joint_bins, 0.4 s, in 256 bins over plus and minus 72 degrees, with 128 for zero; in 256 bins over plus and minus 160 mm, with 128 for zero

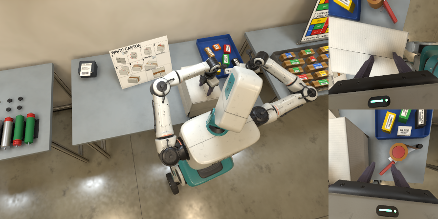R joints 93 92 -78 124 -82 89 52, 365 -382 209, 20 12 -97, -32 -93 -18, 60. L joints 113 -10 -94 79 -67 82 5, 363 -150 235, 2 -8 -100, -99 -14 -1, 70. Torso joints 401. Base. Camera -105 342 1264, 38 -18 -91, -39 -92 1

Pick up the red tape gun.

111 124 117 140 96 125 196 120 128 128 128 128 128 128 128 140 128 128 128 128
